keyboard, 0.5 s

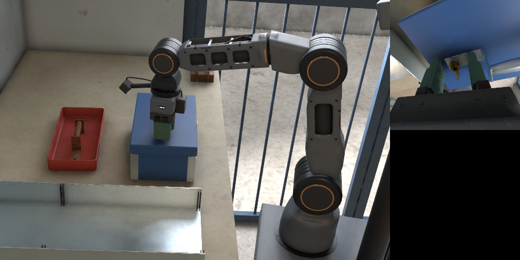R -28 704 1124, 0 100 0, 15 0 99, 41. Base. Camera 1648, 3 53 85, 100 -6 0

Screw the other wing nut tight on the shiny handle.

> d26 r11 s20 q1
